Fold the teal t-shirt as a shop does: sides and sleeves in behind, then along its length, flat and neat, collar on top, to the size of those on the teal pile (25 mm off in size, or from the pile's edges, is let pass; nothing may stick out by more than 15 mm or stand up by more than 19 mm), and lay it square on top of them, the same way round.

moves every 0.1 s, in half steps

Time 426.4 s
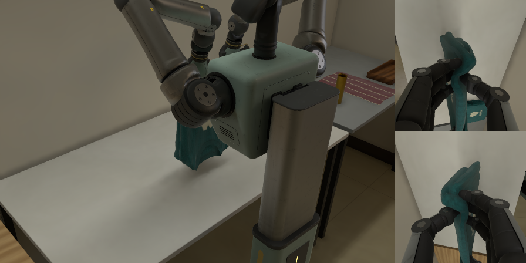C531 R532669633484597516568523431004t500493642i523507645m500514647r477507645e613578642 L500670601485598516432478570003t500508642i523493645m500486647r477492645e459572546

R528498504496488497500 L539498492498488498500
R526498503497490495500 L536498493498490498500
R524498503499490496500 L534498493498490498500
R520496502498492498500 L528498494499492496500
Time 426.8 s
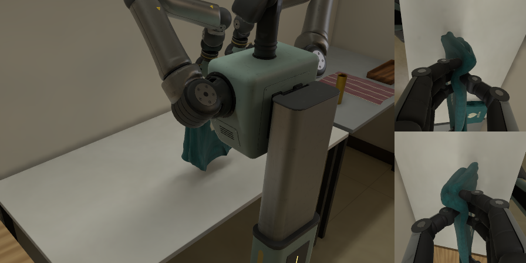C531 R539669635486598512575519437003t500493642i523507645m500514647r477507645e620582643 L510670600485598512425481563003t500508642i523493645m500486647r477492645e464572550

R516496501498494498500 L524498493498494498500
R508498500500496498500 L513498495498496498500
hold
hold
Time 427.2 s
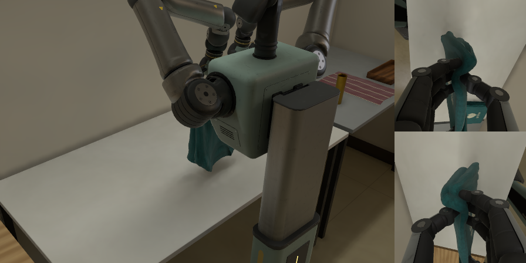C531 R541669636486598511577518439003t500493642i523507645m500514647r477507645e622583643 L513670600487598511423483561003t500508642i523493645m500486647r477492645e466573552

hold
hold
B501496499
B503490498
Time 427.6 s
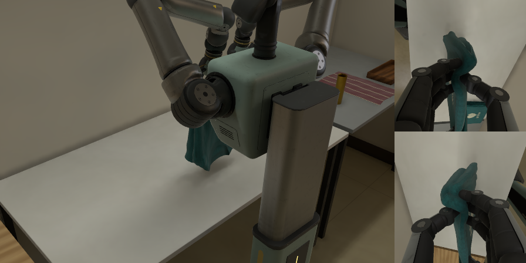C531 R541669636486598512577518439003t500493642i523507645m500514647r477507645e623583643 L513670600487599511423483561003t500508642i523493645m500486647r477492645e466573552

R504498501 B506483497
B508476496
L505500503 B511469495
B513464494
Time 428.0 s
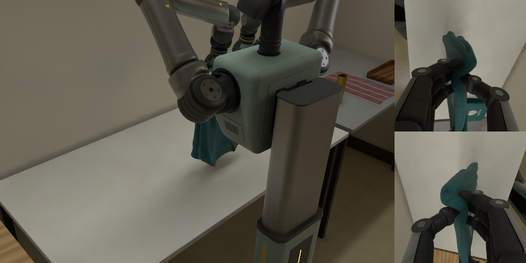C531 R548669645487598512577518438003t500493642i523507645m500514647r477507645e629583651 L519670610487599511424483562003t500508642i523494645m500486647r477492645e472573563

B514458493
B515453492
B517449492
R503498496 B519445491
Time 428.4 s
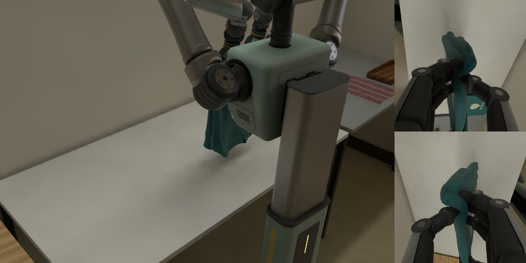C531 R562669663487598512575518436003t500493642i523507645m500514647r477507645e644584668 L533670629487599512425483564003t500508642i523494645m500486647r477492645e484573583

B519442490
B520439489
B520438489
B521437489
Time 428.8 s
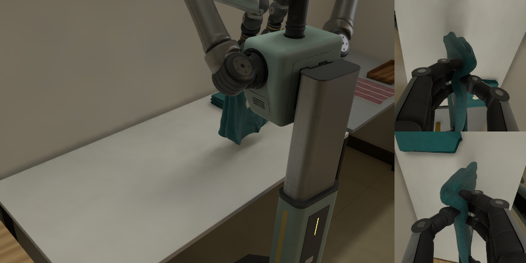C531 R582669687487598512573518434003t500493642i523507645m500514647r477507645e663583689 L551670654488599512427483566003t500508642i523493645m500486647r477492645e501573609

B521438490
B521438490
B520439490
B519442490
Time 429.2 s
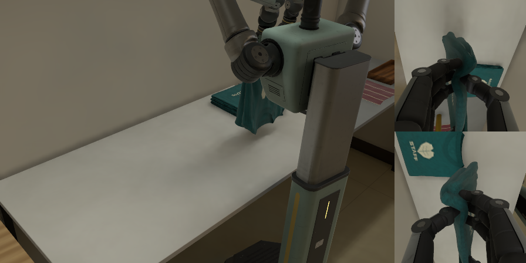C531 R602669711487598513571518432003t500493642i523507645m500514647r477507645e684583710 L571670679488599512429483569003t500508642i523493645m500486647r477492645e519573636

B518446490
B517449491
B516453492
B514458493
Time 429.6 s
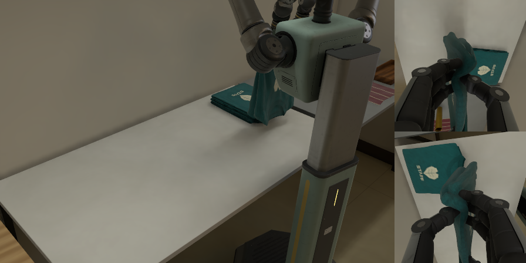C531 R621669731488598513569518430003t500493642i523507645m500514647r477507645e701583727 L588670699488599512431483571003t500508642i523493645m500486647r477492645e535573657

B512464494
B510470495
B508476496
B506483497
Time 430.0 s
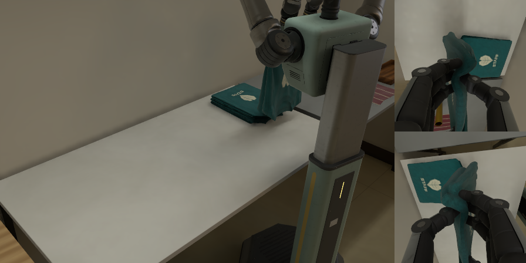C531 R632669742488598513568518429003t500493642i523507645m500514647r477507645e712583737 L599670711488599513433483572003t500508642i523493645m500486647r477492645e544573670

B504490498
hold
hold
hold
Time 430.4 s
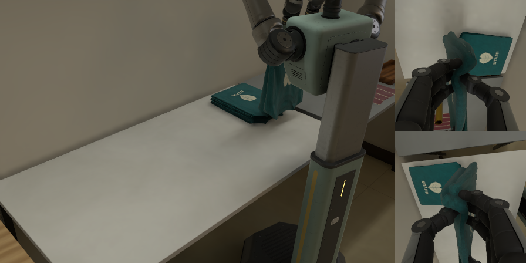C531 R633669744488598513568518429003t500493642i523507645m500514647r477507645e714583739 L600670713488599513433483572003t500508642i523493645m500486647r477492645e546573672

L499498496
hold
hold
hold
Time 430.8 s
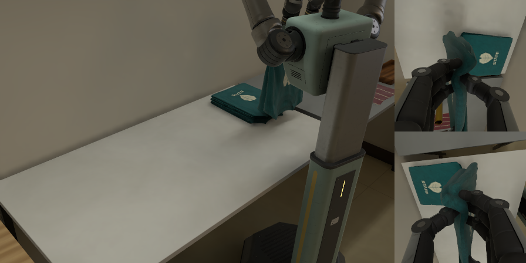C531 R633669744488598513568518429003t500493642i523507645m500514647r477507645e715584739 L600670713488599513433483572003t500508642i523493645m500486647r477492645e546573672

hold
hold
L499498496
hold
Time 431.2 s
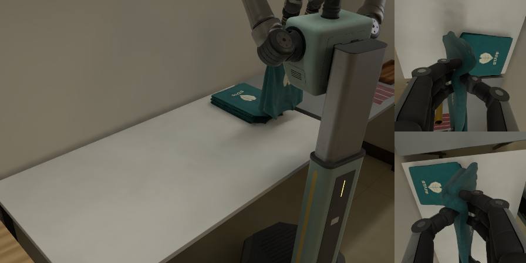C531 R633669744488598513568518429003t500493642i523507645m500514647r477507645e714583739 L600670713489599513433483572003t500508642i523493645m500486647r477492645e546573672

hold
hold
hold
hold
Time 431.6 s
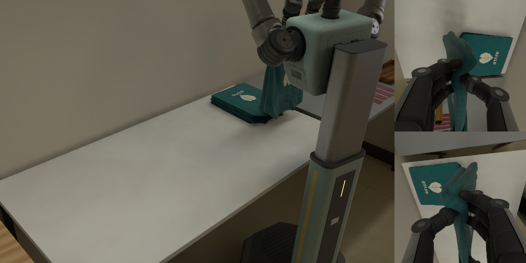C531 R633669744488598513568518428003t500493642i523507645m500514647r477507645e714583739 L601670713488599513433483572003t500508642i523493645m500486647r477492645e547573673

hold
hold
hold
hold
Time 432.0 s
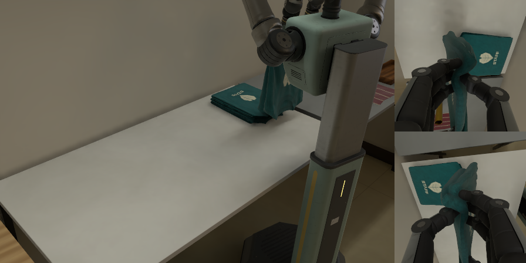C531 R633669744488598513568518429003t500493642i523507645m500514647r477507645e714583739 L600670713488599513433483572003t500508642i523493645m500486647r477492645e547573672

hold
hold
hold
B501500500
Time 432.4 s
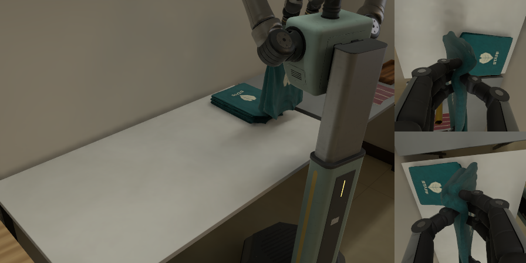C531 R633669744488598513568518428003t500493642i523507645m500514647r477507645e714583739 L600670713488599513433483572003t500508642i523493645m500486647r477492645e547573673

B509499500
B520499500
B528498500
B526498500
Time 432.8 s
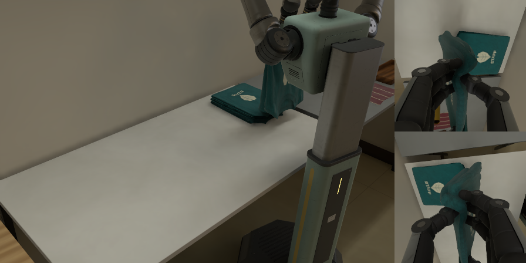C531 R631669749488598514567518429003t500493642i523507645m500514647r477507645e711583746 L598669719488598513433482572003t500508642i523493645m500486647r477492645e543573679

B516499500
hold
hold
hold
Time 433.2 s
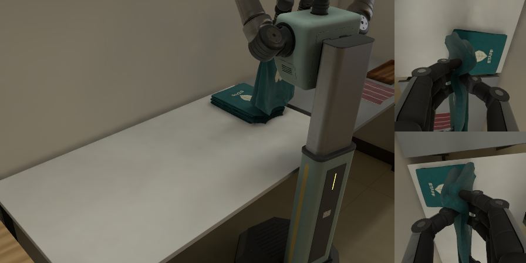C531 R628669755488598513568518428003t500493642i523507645m500514647r477507645e710583749 L595670724489599512433483572003t500508642i523493645m500486647r477492645e541572683

hold
hold
hold
hold
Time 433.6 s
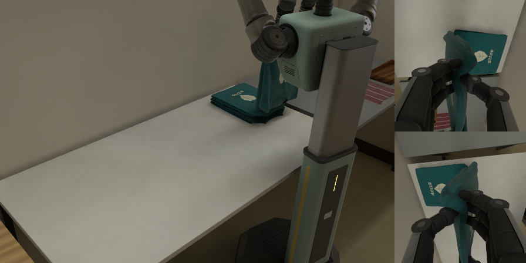C531 R628669754488598513568518428003t500493642i523507645m500514647r477507645e709583749 L595670723488599513433483572003t500508642i523493645m500486647r477492645e541573682

hold
hold
R502496490 L502496490
hold
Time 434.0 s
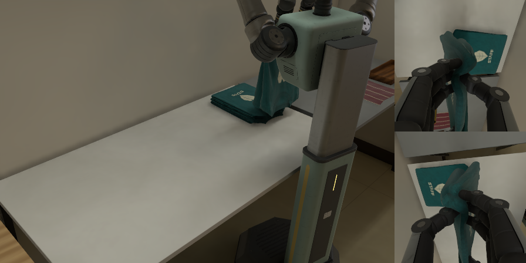C531 R628669754488598514568518429003t500493642i523507645m500514647r477507645e709583749 L595670723488598513433483572003t500508642i523493645m500486647r477492645e541572682

hold
hold
hold
hold
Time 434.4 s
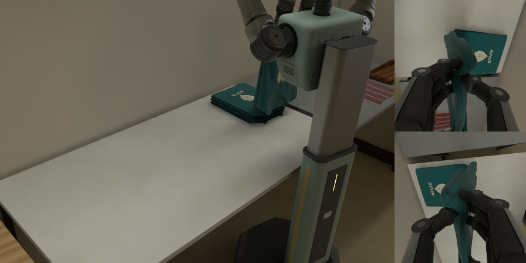C531 R628669754488598513568518428003t500493642i523507645m500514647r477507645e709583749 L595670724488599513433483572003t500508642i523493645m500486647r477492645e541573682

hold
hold
hold
hold
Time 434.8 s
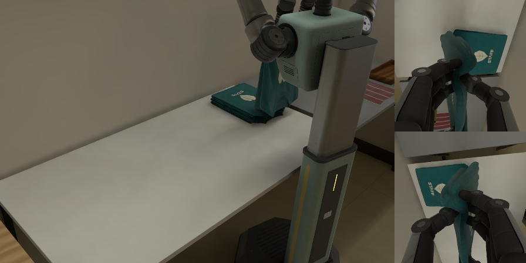C531 R628669754488598513568518428003t500493642i523507645m500514647r477507645e709583749 L595670723488598513433483572003t500508642i523493645m500486647r477492645e541573682

L498500498
hold
hold
hold
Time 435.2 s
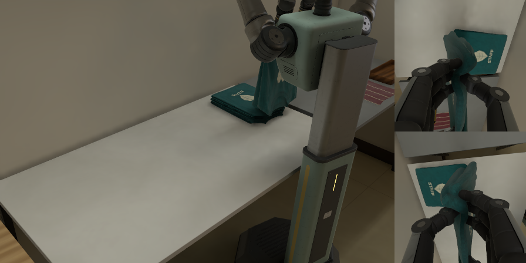C531 R628669754488598513568518428003t500493642i523507645m500514647r477507645e709583749 L595670723488599513433483572003t500508642i523493645m500486647r477492645e541573683

hold
hold
hold
hold
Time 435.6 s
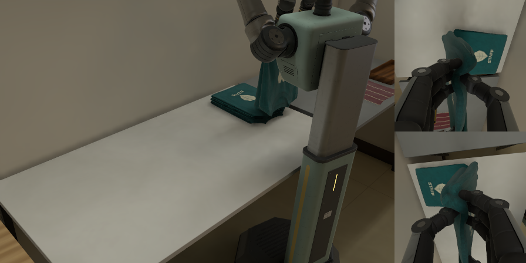C531 R628669754488598513568518428003t500493642i523507645m500514647r477507645e709583749 L595670723488599513433483572003t500508642i523493645m500486647r477492645e541573683

hold
hold
hold
hold
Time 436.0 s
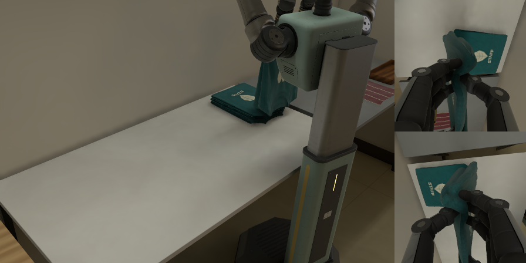C531 R628669754488598513568518428003t500493642i523507645m500514647r477507645e709583749 L595670723488599513433483572003t500508642i523493645m500486647r477492645e541573683

hold
hold
hold
hold
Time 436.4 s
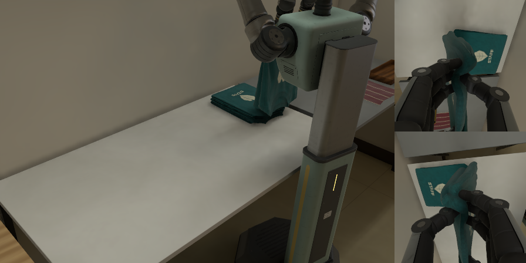C531 R628669754488598513568518428003t500493642i523507645m500514647r477507645e709583749 L595670723488599513433483572003t500508642i523493645m500486647r477492645e541573683

hold
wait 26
R504504493498500498500 L502504490498500498500
R509512488495500495500 L507510485495500495500
R509516486493500492500 L510514484493500494500
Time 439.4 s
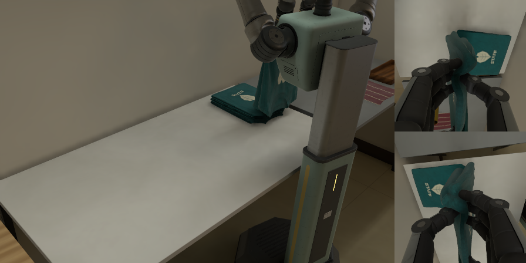C531 R629671752491599511568514428003t500493642i523507645m500514647r477507645e709584750 L596672722491599510432486572003t500508642i523493645m500486647r477492645e541574683

R509514486493500492500 L509514486493500494500
R509514486495500495500 L507514485493500492500
R509514486495500495500 L507514485495500493500
R506516489495500495500 L505516487497500495500
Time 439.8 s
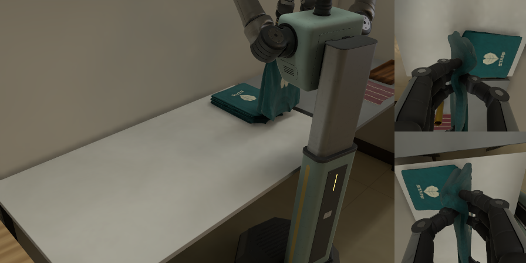C531 R631675750495600506568508428003t500493642i523507645m500514647r477507645e707584751 L599675719495600506432493573003t500507642i523493645m500486647r477492645e539577685

R502520492 L502520492
R501522494498500498500t500511495 L501522494498500498500
R503522496m500488496 L501520494
R501520496498500498500 L501520494498498500500
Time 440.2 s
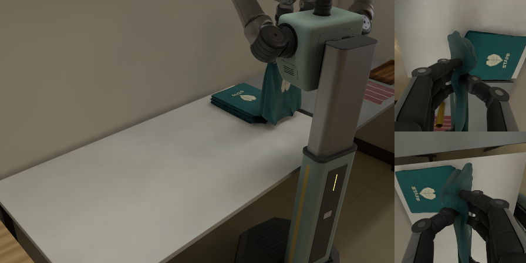C531 R632680750497600505569506427003t500493642i523507645m500514647r477507645e705586753 L599680719497600505432494573003t500507642i523493645m500486647r477492645e538580687

R501520494 L501522494496498497500
R501520494498500500500i500495498 L501522494
R501520496e495506505 L499520496
R495514503t500511494 L493514503
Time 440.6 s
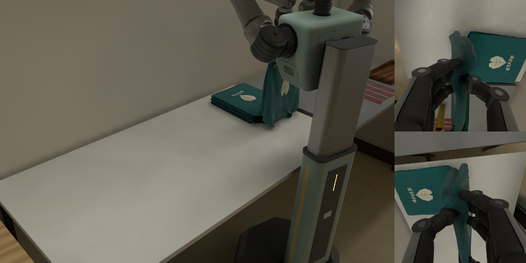C531 R632685749497600503569504427003t500493642i523506644m500514647r477507645e703588755 L599685718498600503431496573003t500507642i523493645m500486648r477492645e538584690

R490506510504500501500 L488508508504500503500
R485504513505500503500 L485504511
R483504513505500503500 L485504513504500503500
R485504513504500503500 L483506513505500503500
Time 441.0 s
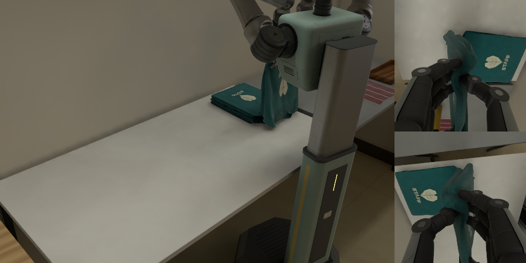C531 R629687753496600506569508428003t500493642i523506644m500514647r477507645e701588756 L596687722496600505432493573003t500507642i523493645m500486648r477492645e537584690

R485504513503500505500 L483506511505500505500
R485504513505500505500 L485504511503500505500
R487506512505500503500 L485504511504500503500e504496499
R485506511505500503500 L485506513505500503500
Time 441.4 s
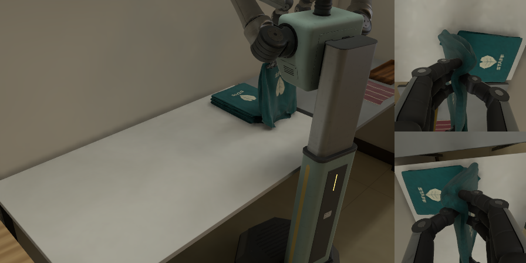C531 R626688756493599509568512428003t500493642i523506644m500514647r477507645e699589758 L593688725492599508432489572003t500507642i523493645m500486647r477492645e538584690

R483504513504500503500 L483506513505500503500
R483508515504500503500 L483510513
R483516515e490528520 L483516515
R483518515 L483518515502500500500
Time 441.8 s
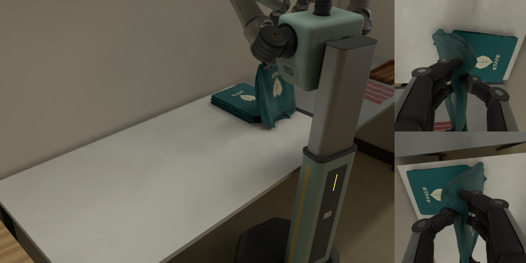C531 R622691760491599511568514428003t500493642i523506644m500514647r477507645e697592760 L589692729491599510432487572003t500507642i523493645m500486647r477492645e538585691

R485518515 L483518515
R485516515 L483516513
R485516515502500502500 L483516513502500502500
R483518515 L483518515
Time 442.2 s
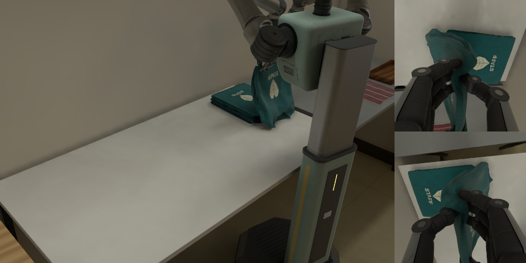C531 R618695764490599511568515428003t500493642i523506644m500514647r477507645e693595763 L585696733490599511432485572003t500507642i523493645m500486647r477492645e537588692

R483518515 L485518515
R485518515502500500500 L485518515502500500500
R483516515 L483518515
R483516515 L483518513
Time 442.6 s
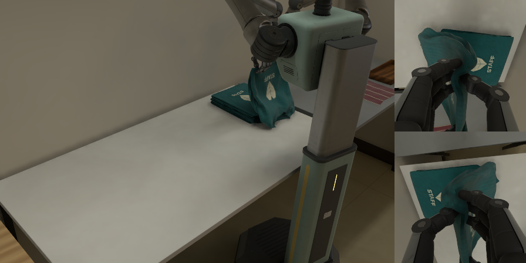C531 R614700768490599512568515428003t500493642i523506644m500514647r477507645e689597765 L582700737490599511432485572003t500507642i523494645m500486647r477492645e536591694

R483516515502500502500 L483518513
R485518515 L483518515502500500500
R485518515502500500500 L483518515
R483518515 L483518515502500500500
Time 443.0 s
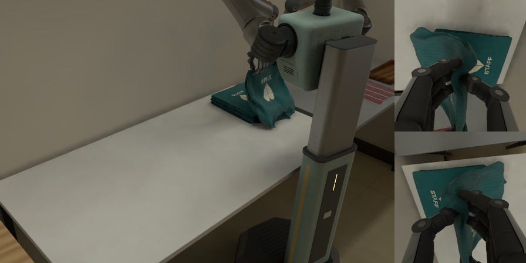C531 R611704772489599512568516428003t500493642i523506644m500514647r477507645e685600767 L578705741489599512433484572003t500507642i523494645m500486647r477492645e535595695

R483516515502500500500 L485516515
R483516515e482508507 L483516515502500500500
R485518515502500502500e485508505 L483518513
R485516515e488518508 L483518515
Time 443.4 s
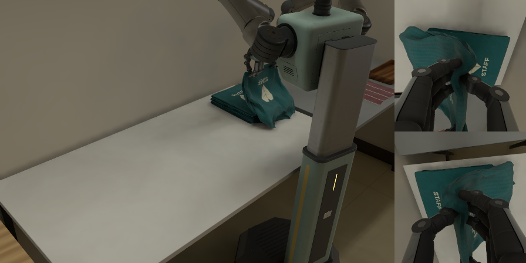C531 R607709776488598513568517428003t500493642i523506644m500514647r477507645e681602768 L574709745489599512433483572003t500507642i523494645m500486647r477492645e534598696

R483516515502500500500e489532512 L485518515502500502500
R483518515 L485518515
R485518515502500500500 L485518515502500500500e503510507
R483516515 L483516515
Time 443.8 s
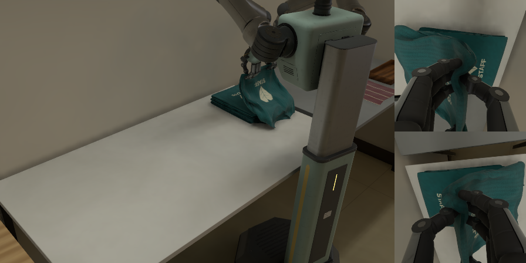C531 R603713780488598514568518429003t500493642i523506644m500514647r477507645e678607770 L571714749488598513433482572003t500507642i523494645m500486647r477492645e534600697

R483516515 L483516513502500500500
R483518515502500502500 L483518515
R483518515 L483518515
R484516517 L483518515502500500500
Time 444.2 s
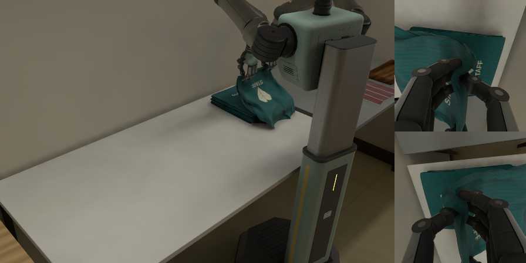C531 R599717784487598514567519429003t500493642i523506644m500514647r477507645e674610771 L567718753488598514433482572003t500507642i523494645m500486647r477492645e534603698

R485516513502500500500 L485516513
R491508506 L491510506
hold
hold
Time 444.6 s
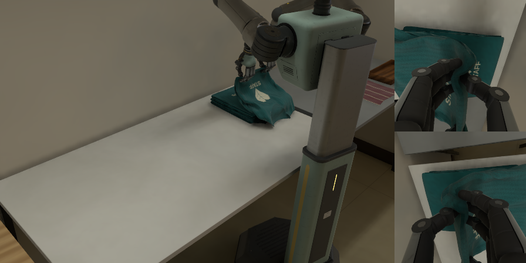C531 R598719786487598515567520429003t500493642i523506644m500514647r477507645e672611771 L565720755488598514433481572003t500507642i523494645m500486647r477492645e534605699

hold
R498498498
hold
L496498497
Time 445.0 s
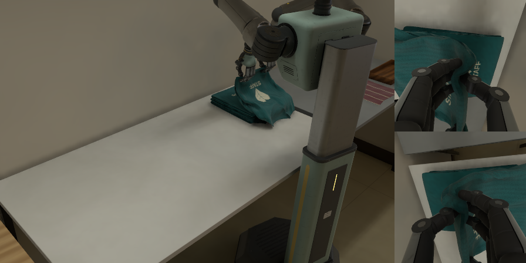C531 R598719786487598515567520429003t500493642i523506644m500514647r477507645e672611771 L565720755488598514433481572003t500507642i523494645m500486647r477492645e534605699

L495498497
hold
hold
L499498496
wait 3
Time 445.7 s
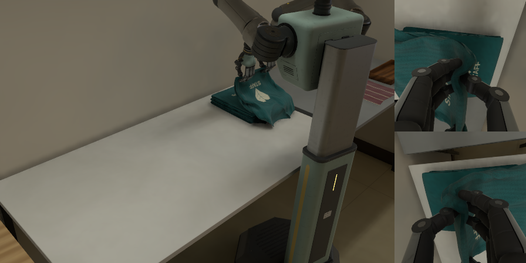C531 R598719786487598515567520429003t500493642i523506644m500514647r477507645e672611771 L565720755488598514433481572003t500507642i523493645m500486647r477492645e533605699

R493506505 L491506504
R487514512498500498500 L485516513498500500500
R483520515 L483520515496500497500
R482520517498500498500 L481520514
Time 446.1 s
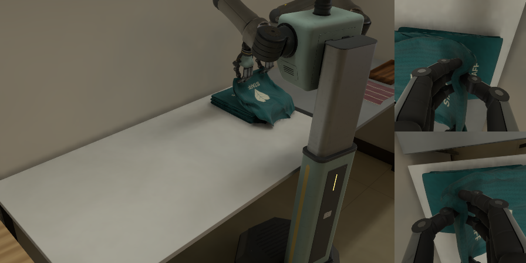C531 R595722788488598514568518429003t500493642i523506644m500514647r477507645e668613772 L562723757488599513433483572003t500507642i523493645m500486647r477492645e533608700

R483518515496500497500 L481518514498498498500
R483516513 L483518515498498498500
R485516513498500498500 L483518513498500498500
R485518515 L483518515498500498500
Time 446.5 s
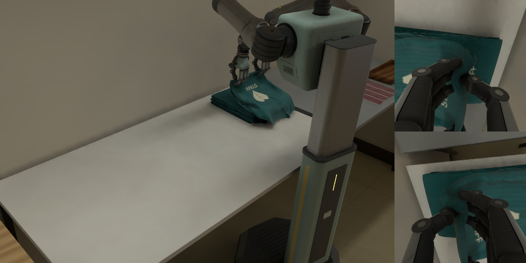C531 R592727792490599511568515428003t500493642i523506644m500514647r477507645e662617772 L558728761490599511432485572003t500507642i523493645m500486647r477492645e533612701

R483518515498500498500 L483518515498500498500
R483518513 L483518515498500498500
R483516515498500498500 L482518517498500498500e501536506
R485518515 L485518515498500498500e501538506
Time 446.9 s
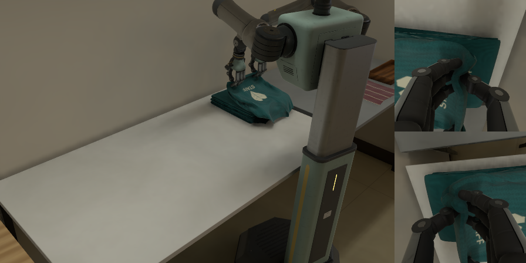C531 R588731795492599510568513428003t500493642i523506644m500514647r477507645e656620771 L555732765491599509432487572003t500507642i523493645m500486647r477492645e534618702

R483518515498500498500 L483518515498500498500e507532508
R483516515498500498500 L483518515498500498500e503534505
R485518513498500498500 L483518515498500498500e503540505
R485516513 L483518515498500498500
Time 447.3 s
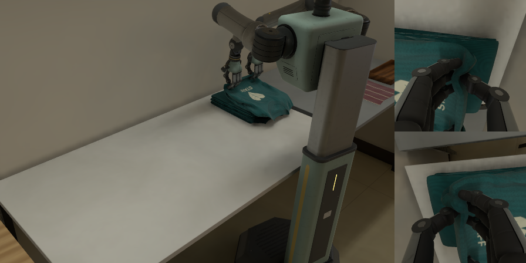C531 R585735799494599508569510428003t500493642i523506644m500514647r477507645e649625770 L551736768493600507432490572003t500507642i523493645m500486647r477492645e534625703

R483516515498500500500e469532493 L485518515498500498500
R485518513496500497500e461536492 L485518513498500498500
R487516514 L485516513498500498500e517534508
R487514512498500498500 L485514511498500498500
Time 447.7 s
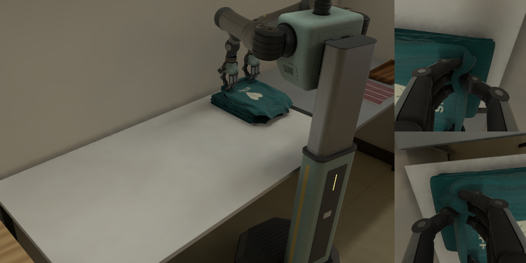C531 R581740803495600506569508428003t500493642i523506644m500514647r477507645e643630768 L548741772495600506432493573003t500507642i523493645m500486647r477492645e537630704

R490512510498500498500 L486514509498500498500
R488510510498500498500 L488512510498500498500
R488510510498500498500 L490512510496500497500
R490510510498500498500 L488512508
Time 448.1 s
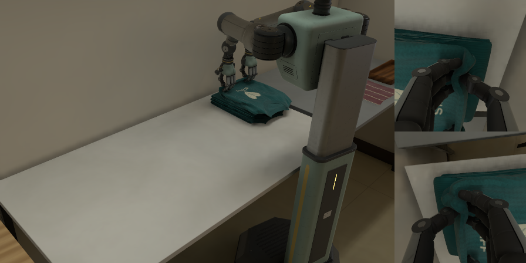C531 R578743806497600504569505428003t500493642i523506644m500514647r477507645e636634765 L544744775498600503432496573003t500507642i523493645m500486647r477492645e541636706

R490512510498500498500e454542476 L488512508498500500500
R490512510498500498500e451546471 L488512508498498498500
R492512507498500498500e451540469 L491512506498500498500
R493508505498500498500e452536465 L491510504498500498500
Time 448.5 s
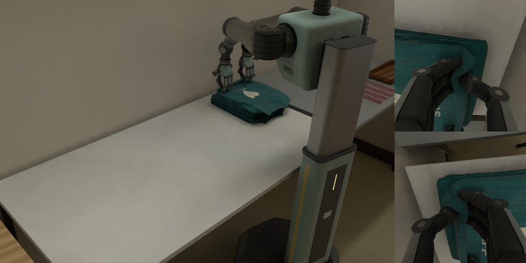C531 R576746808499600502569502427003t500493642i523506644m500514647r477507645e627642760 L542748778499600501432499573003t500507642i523493645m500486647r477492645e547641707

R495508505498500498500r500494498e449540461 L491508504498500500500
R493506505 L491506504498500500500i500505498
hold
L499500496
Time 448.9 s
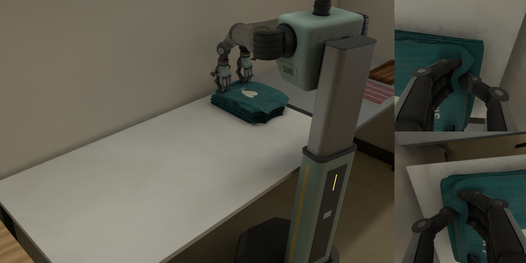C531 R574748810500600501569500427003t500493642i523506644m500514647r477507645e620647754 L541749780501600500432501573003t500507642i523493645m500486647r477492645e554647708

Rt500512494
hold
hold
hold
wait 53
